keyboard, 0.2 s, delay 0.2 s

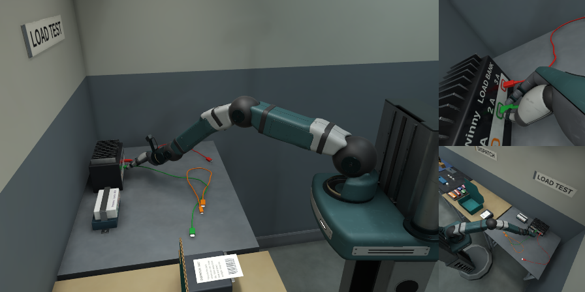R -372 647 1181, -91 38 -17, -5 32 95, 0, tips 9 37 124, 16 57 126, 6 45 62. Base. Camera 705, 0 43 90, 100 0 0

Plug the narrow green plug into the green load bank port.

> r1 s1
